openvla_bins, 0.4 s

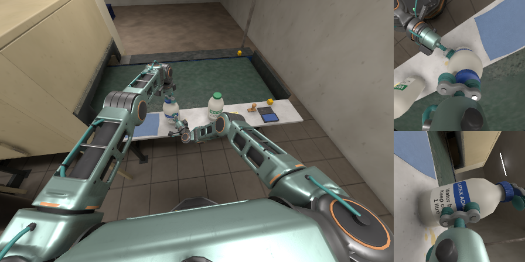R -145 -91 868, -51 -70 50, -2 -57 -82, 0. L -158 -184 795, 2 56 83, -79 -50 35, 40. Camera 761, 0 -55 -83

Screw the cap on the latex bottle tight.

128 128 128 128 128 128 0 125 135 135 126 154 167 255
